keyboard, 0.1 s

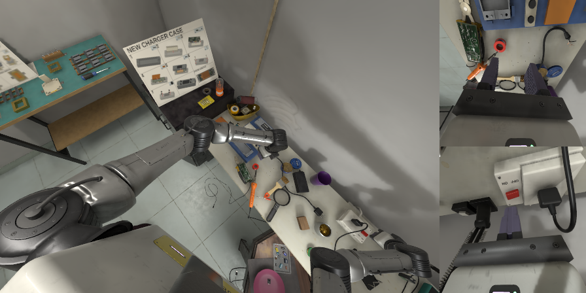R 713 775 -131, 29 93 23, -61 0 79, 0. L 237 721 250, 0 100 0, 92 0 40, 50. Base. Head 32 68. Camera 867, 0 93 38, 100 0 0

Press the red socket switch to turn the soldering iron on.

R> d5 f9
